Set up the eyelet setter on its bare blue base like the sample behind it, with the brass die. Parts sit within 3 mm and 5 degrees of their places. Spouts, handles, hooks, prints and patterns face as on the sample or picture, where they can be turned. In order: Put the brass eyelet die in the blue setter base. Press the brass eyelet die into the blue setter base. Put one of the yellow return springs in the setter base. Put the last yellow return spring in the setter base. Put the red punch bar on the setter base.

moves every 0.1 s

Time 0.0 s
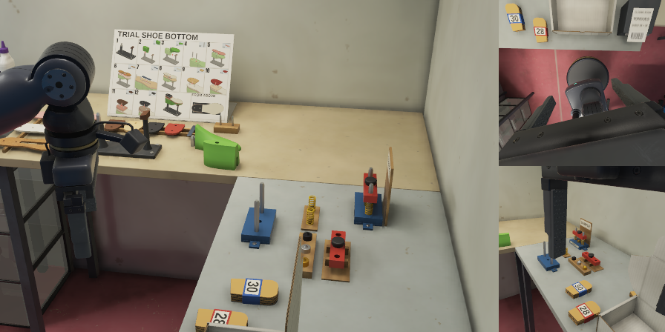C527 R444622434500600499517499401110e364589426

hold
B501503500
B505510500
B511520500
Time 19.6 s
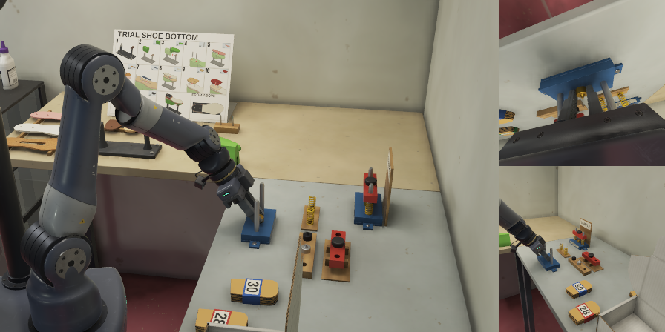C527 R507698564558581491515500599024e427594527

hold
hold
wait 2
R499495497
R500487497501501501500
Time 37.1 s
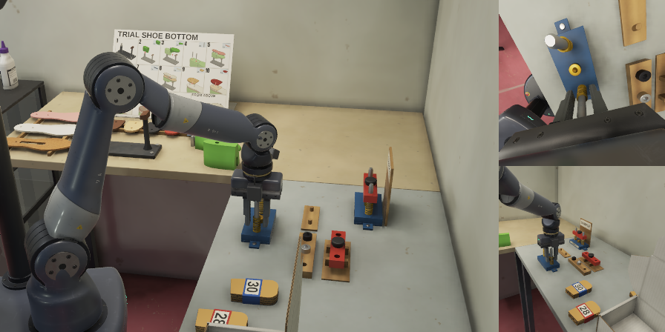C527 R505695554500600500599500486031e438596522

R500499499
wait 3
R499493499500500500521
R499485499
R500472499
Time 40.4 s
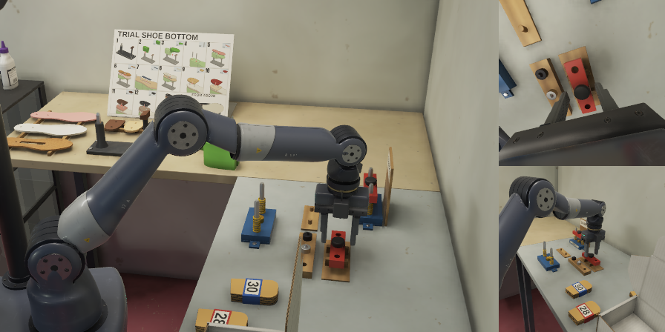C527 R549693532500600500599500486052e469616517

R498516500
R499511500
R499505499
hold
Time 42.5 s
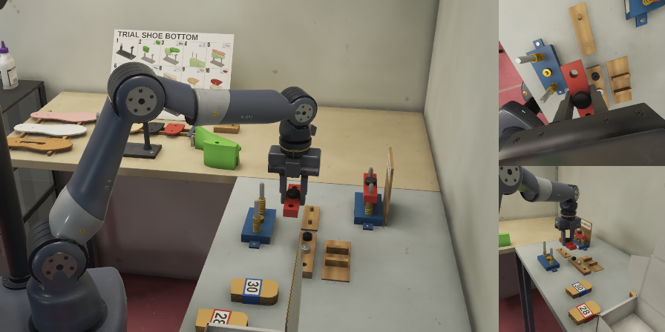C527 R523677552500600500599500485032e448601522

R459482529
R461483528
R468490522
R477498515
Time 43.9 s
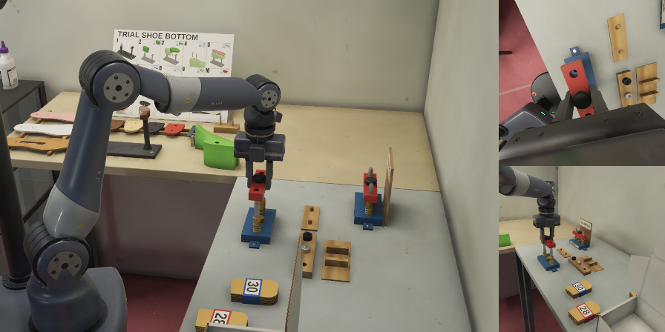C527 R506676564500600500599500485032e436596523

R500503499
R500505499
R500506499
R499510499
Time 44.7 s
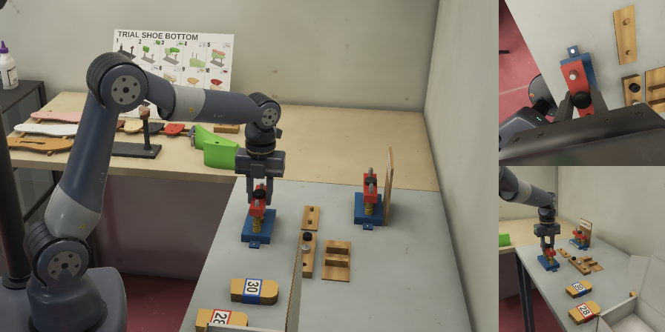C527 R506687564500600500599500486032e439597525

R500508499500500500513
R499503499
R499501499
hold
hold
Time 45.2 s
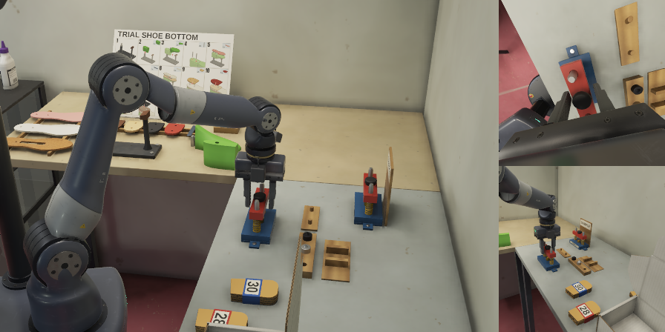C527 R506689564500600500599500486045e439597526

hold
R499491499500500500540
R499481499500500500540
R499469499500500500540
R500460499500500500540
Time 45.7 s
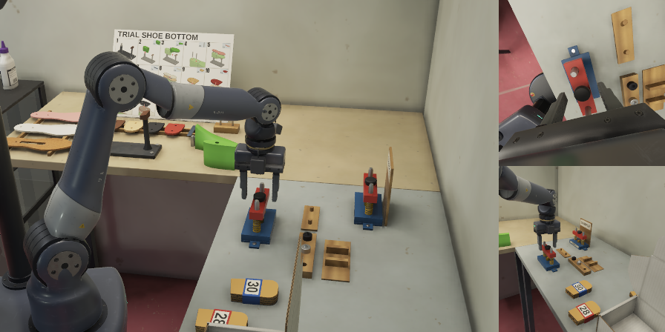C527 R506681564500600500599500486065e437596524

R500456499500500500540
R499457499500500500536
R499466499
R499477499
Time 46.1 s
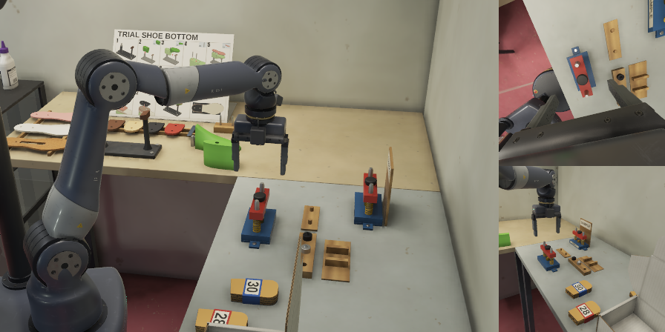C527 R506664564500600500599500486101e434595523

R500488499
hold
hold
hold
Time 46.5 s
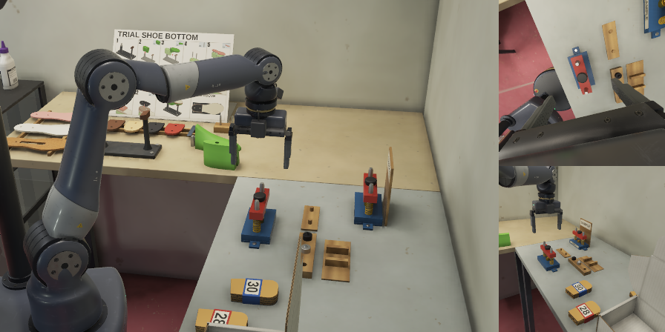C527 R506661564500600500599500486110e434595522

hold
hold
hold
R499499499
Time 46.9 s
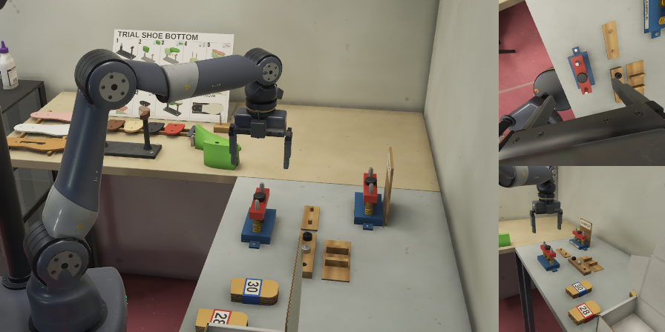C527 R506661564500600500599500486110e434595522

hold
hold
hold
hold
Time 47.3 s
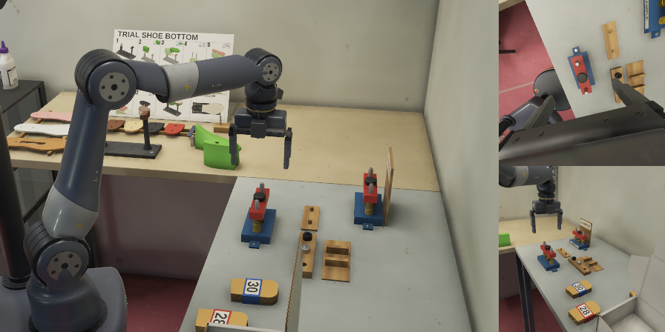C527 R506661564500600500599500486110e434595522

done
